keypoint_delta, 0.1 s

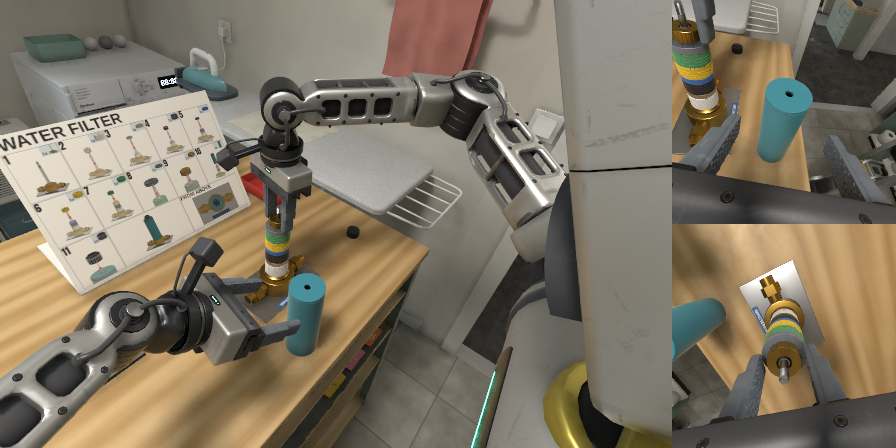R -53 401 499, 0 100 0, -66 0 76, 40. L -41 422 321, 64 50 59, 68 -1 -73, 84. Base. Camera 584, 8 63 78, 99 -13 0

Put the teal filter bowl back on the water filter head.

R500500500521499524478499476 L500500500 B500500500
